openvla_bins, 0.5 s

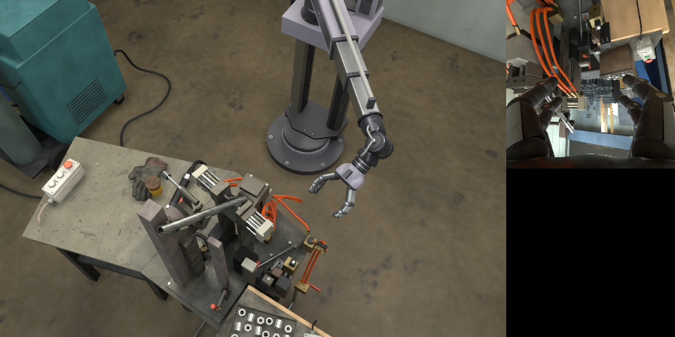R 239 109 1432, -64 73 24, 61 67 -42, 95, tips 18 -55 146, 18 56 147, -18 56 147, -18 -55 147. Camera 2271, -1 -52 -85

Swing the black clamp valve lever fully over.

129 147 158 128 128 128 193 128 128 128 128 128 128 128 128 128 128 128 128
